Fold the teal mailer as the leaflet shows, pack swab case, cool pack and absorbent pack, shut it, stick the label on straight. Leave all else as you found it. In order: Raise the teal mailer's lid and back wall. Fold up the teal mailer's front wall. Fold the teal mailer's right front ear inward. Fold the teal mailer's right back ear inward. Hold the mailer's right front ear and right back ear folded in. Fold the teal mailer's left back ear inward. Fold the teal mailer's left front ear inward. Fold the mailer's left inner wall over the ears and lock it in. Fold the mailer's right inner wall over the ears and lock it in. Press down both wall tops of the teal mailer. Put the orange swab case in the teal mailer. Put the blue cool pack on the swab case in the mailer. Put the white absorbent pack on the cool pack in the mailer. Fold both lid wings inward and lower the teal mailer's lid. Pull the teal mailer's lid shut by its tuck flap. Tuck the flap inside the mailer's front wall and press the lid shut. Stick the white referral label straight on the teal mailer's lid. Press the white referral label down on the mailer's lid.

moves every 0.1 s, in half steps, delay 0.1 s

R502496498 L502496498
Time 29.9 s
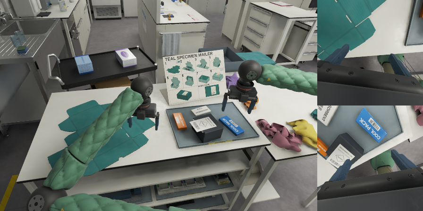C539 R596652430500600500599500487110e717615399 L486661410500600500599500487110e415661322

L502494498
R502490498e493498505 L502490498e500484500
R502482498e493490505 L501482496e500478500
R502472498e493482505 L501472496e500470500
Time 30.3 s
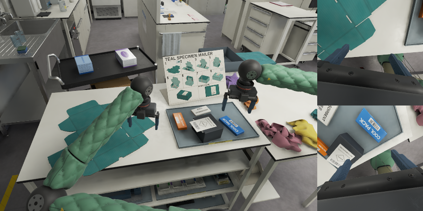C539 R596651430500600500599500487110e717615399 L486660410500600500599500487110e415660322

R502468498e493478505 L503468495e500462500
R502460498e493468505 L504460497e500452500
R502454498e493460505 L502452498e500446500
R501448496e493456503 L502446498e500442500
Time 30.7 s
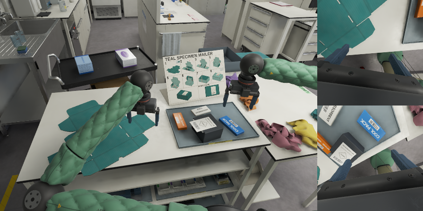C539 R596644430500600500599500487110e717608399 L486654410500600500599500487110e415654321

R502440498e491456504 L502440498e500434500
R502442498e491458504 L502442498e500434498
R502448498e491462506 L502448498e500440498
R504452497e491462506 L502452498e500444500
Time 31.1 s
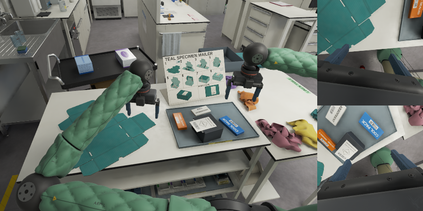C539 R596633430500600500599500487110e717598399 L486642410500600500599500487110e415643322

R502452498e493460505 L502452498e500446500
R502452498e493458505 L501452496e500446500
R501452496e491458506 L501452496e500446500
R503450495e493460505 L501450496e500444500
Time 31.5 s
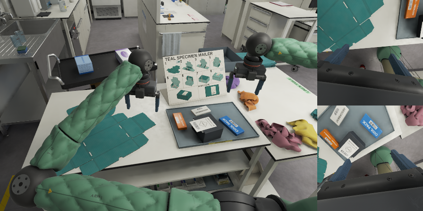C539 R596623430500600500599500487110e717589399 L486633410500600500599500487110e415633321

R504448497e491460506 L502448498e500442500
R502450498e491460506 L504448497e500440500
R502454498e491460506 L504452497e500444500
R502452498e491458506 L501450496e500444500
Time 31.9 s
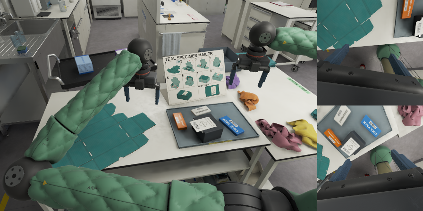C539 R596613430500600500599500487110e717579399 L486623410500600500599500487110e415624322

R502448498e491458506 L501450496e500442498
R502448498e491458506 L501450496e500440498
R502446498e491456506 L502446498e500438500
R504450497e491458506 L504448497e500440500
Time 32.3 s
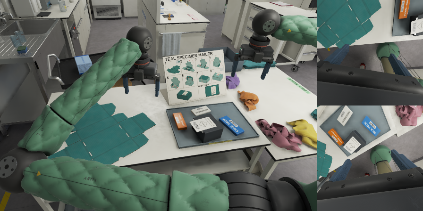C539 R596603430500600500599500487110e717569399 L486613410500600500599500487110e415614321

R503450495e491458506 L504448497e500440500
R501450496e491458506 L501448496e500440500
R502448498e489458506 L501448496e500442500
R502450498e489460506 L501452496e500442500
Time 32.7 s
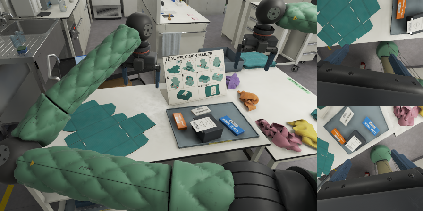C539 R596594430500600500599500487110e717559399 L486603410500600500599500487110e415604322

R502452498e491460506 L502452498e500442500
R501452496e491460506 L504452497e500440500
R504450497e491460506 L503448495e500440500
R504450497e491460506 L503448495e500440498
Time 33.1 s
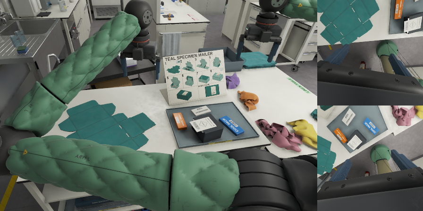C539 R596584430500600500599500487110e717549399 L486594410500600500599500487110e415595322

R504452497e491462506 L501452496e500444498
R501454496e489464506 L501456496e500444498
R501452496e489462506 L502454498e500442500
R501454496e489462506 L504452497e500442500
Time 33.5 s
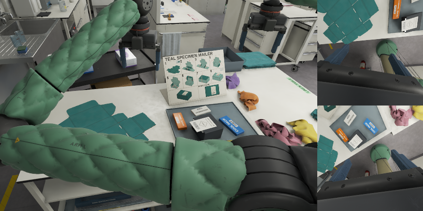C539 R596575430500600500599500487110e717540399 L486585410500600500599500487110e415585321

R504456497e491464506 L503454495e500446500
R504460497e491466506 L503460495e500450498
R502468498e491472508 L501468496e500458500
R502476498e489480508 L501474496e500464500
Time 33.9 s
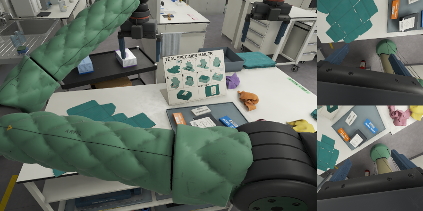C539 R596567430500600500599500487110e717531399 L486576410500600500599500487110e415577322

R502484498e489492508 L501482496
Re489500506
hold
hold
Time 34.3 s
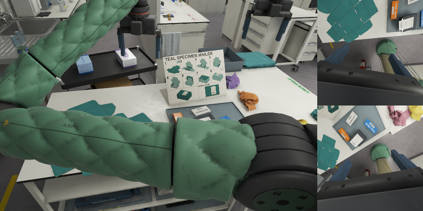C539 R596564430500600500599500487110e717528399 L486574410500600500599500487110e416574322

hold
L504496497
hold
L502500500500502498500
L500502500
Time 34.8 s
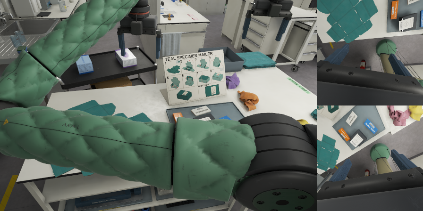C539 R596564430500600500599500487110e717528399 L486574410500600500599500487110e415574322

L500504502500502498500
L503504504500502498500e501494506
L503506506499502496500e501498506
L501508508501502496500e501502504
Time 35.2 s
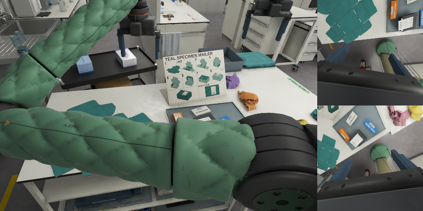C539 R596564430500600500599500487110e717528399 L486576412502600499599498485110e416575322

L501510508499504496500e498498500
L501510508499504494500e501498504
L502512510499504494500e501498504
L504514511501506494500e501502504
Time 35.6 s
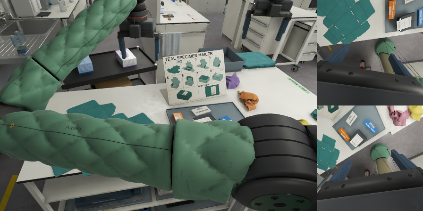C539 R596564430500600500599500487110e717528399 L486578414505600499598495483110e416579323

L507518513501506494500e501502506
L505518515499506494500e502500510
L505518517499508494500e502502512
L510520519501508494500e505506515
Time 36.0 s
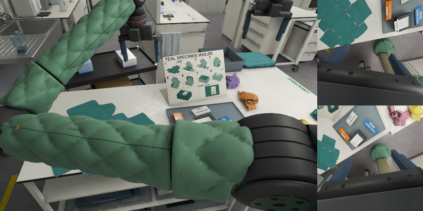C539 R596564430500600500599500487110e717528399 L486582418510600498597490479110e417582325

L512522518501508494500e505510515
L512522520500508492500e505510517
L514524522500510492500e509516525
L515522524500510492500e512522530
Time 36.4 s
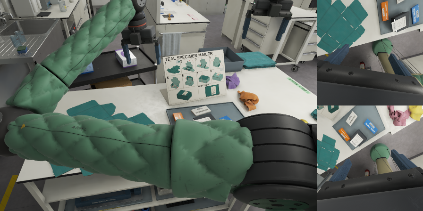C539 R596564430500600500599500487110e717528399 L488588423515599497595485473110e418584328

L517524527500510492500e515528536
L520524529501510494500e515530538
L524524530501512494500e519532545
L528524529501512494500e518536543
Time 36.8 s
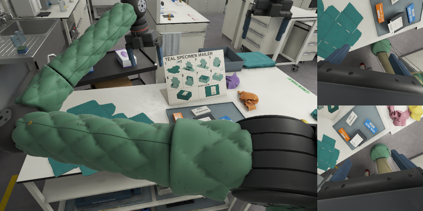C539 R596564430500600500599500487110e717527399 L492593429520598495592480466110e419587332

L530524531501514494500e521532549
L533522533503514493500e521528547
L533522534503514493500e524526550
L535522534503514493500e523526548
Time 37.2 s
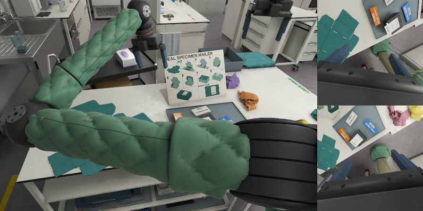C539 R596564430500600500599500487110e717527399 L497599436524597494587476458110e422590339

L537520536503514495500e524520550
L539518535504514497500e527514556
L542518537504514497500e527512556
L542518537504516497500e526508554
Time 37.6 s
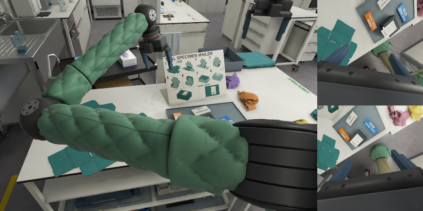C539 R596564430500600500599500487110e717527399 L504604444526596493582474449110e426592348

L541514535504516497500e529506556
L543512533504516499500e528504554
L541512533504514499500e528498554
L541510535504516499500e528494554
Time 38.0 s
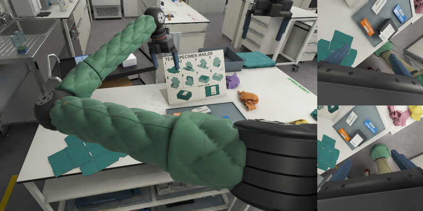C539 R596564430500600500599500487110e717527399 L513608452527596491575474439110e430592357

L541508533504516501500e528492552
L541508533505516503500e531486555
L541506533505514503500e530484553
L537504532505514503500e530484549
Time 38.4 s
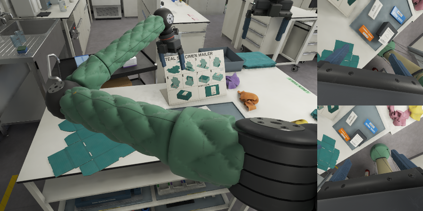C539 R596564430500600500599500487110e717527399 L521611460525596491567476430110e435589366

L536502530505514503500e532480551
L532500529505514505500e529478545
L530498529505514505500e529472545
L530498527505514505500e531474545
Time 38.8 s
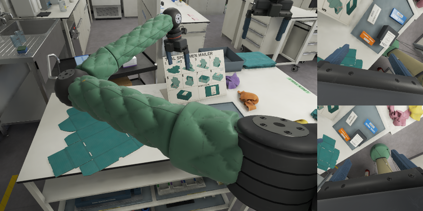C539 R596564430500600500599500487110e717527399 L528612467522597491561479423110e439584374

L525496526505512505500e528474540
L523496524505512505500e527474538
L519494523505510507500e527474536
L517494523505510507500e529472537
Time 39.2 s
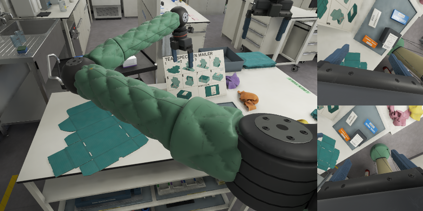C539 R596564430500600500599500487110e717527399 L533612473517598492554484417110e444577381

L515492524505510507500e527468534
L512492522505510507500e526470532
L510490519505508507500e526474530
R501494496 L509490517503508507500e524474528
